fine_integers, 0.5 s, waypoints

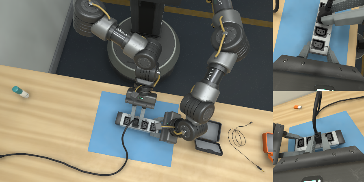R 693 75 67, 79 -5 -62, -6 -100 0, 21. L 700 153 23, -3 -55 -84, -100 5 0, 50. Camera 850 109 955, -30 -6 -95, -18 98 0
69286,7475,6746,27953,-851,13633,2080,70000,15343,2348,18405,-19333,5439,4984

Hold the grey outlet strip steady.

69359,7484,7041,28143,-827,13253,0,70074,15330,2341,18392,-19337,5431,4001
